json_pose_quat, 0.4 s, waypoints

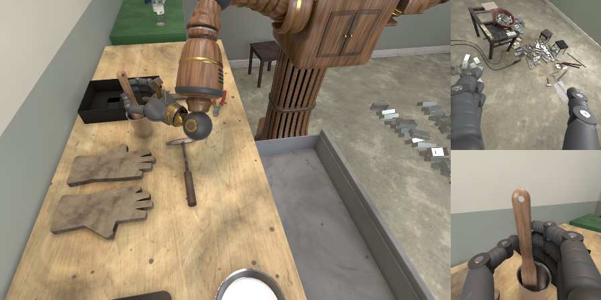R 367 -768 350, -64 -76 6, -76 65 10, 17, tips 0 -19 145, 23 16 146, 0 16 147, -23 16 147. L 453 628 584, 54 56 -63, 79 -60 15, 126, tips 0 76 145, 23 -74 147, 0 -74 147, -23 -74 147. Camera 959 -592 745, -65 11 -76, 16 99 1
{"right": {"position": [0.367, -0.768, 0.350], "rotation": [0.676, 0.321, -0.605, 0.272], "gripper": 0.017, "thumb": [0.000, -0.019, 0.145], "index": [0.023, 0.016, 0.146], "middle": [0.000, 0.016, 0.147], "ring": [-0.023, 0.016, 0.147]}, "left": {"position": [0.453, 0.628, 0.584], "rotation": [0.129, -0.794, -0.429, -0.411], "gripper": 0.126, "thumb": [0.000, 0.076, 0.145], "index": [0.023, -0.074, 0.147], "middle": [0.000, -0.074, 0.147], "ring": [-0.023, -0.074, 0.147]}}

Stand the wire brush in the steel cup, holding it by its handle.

{"right": {"gripper": 0.034, "thumb": [0.000, -0.027, 0.145], "index": [0.023, 0.026, 0.146], "middle": [0.000, 0.025, 0.147], "ring": [-0.023, 0.026, 0.147]}}
